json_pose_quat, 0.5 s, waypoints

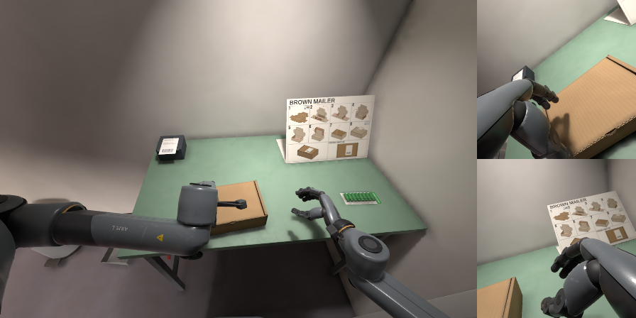R 455 -201 129, 48 65 -59, 87 -44 21, 43, tips 17 17 124, 26 76 125, 6 77 125, -15 76 121. L 433 80 145, 0 0 -100, -98 -19 0, 92, tips 16 7 124, 29 -101 125, 6 -101 124, -17 -101 121. Base. Head -1 45. Camera 131 -1 651, 71 -1 -70, -1 -100 0
{"right": {"position": [0.455, -0.201, 0.129], "rotation": [0.148, -0.735, -0.506, -0.427], "gripper": 0.043, "thumb": [0.017, 0.017, 0.124], "index": [0.026, 0.076, 0.125], "middle": [0.006, 0.077, 0.125], "ring": [-0.015, 0.076, 0.121]}, "left": {"position": [0.433, 0.080, 0.145], "rotation": [0.001, -0.771, 0.636, 0.001], "gripper": 0.092, "thumb": [0.016, 0.007, 0.124], "index": [0.029, -0.101, 0.125], "middle": [0.006, -0.101, 0.124], "ring": [-0.017, -0.101, 0.121]}, "base": [0.000, 0.000, 0.000], "head": [-0.011, 0.780]}

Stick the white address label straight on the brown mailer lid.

{"right": {"position": [0.456, -0.201, 0.129], "index": [0.027, 0.076, 0.125], "ring": [-0.015, 0.077, 0.121]}, "left": {"position": [0.434, 0.079, 0.145], "gripper": 0.096, "thumb": [0.017, 0.013, 0.122], "index": [0.029, -0.106, 0.123], "middle": [0.006, -0.107, 0.124], "ring": [-0.013, -0.040, 0.067]}, "head": [-0.020, 0.784]}
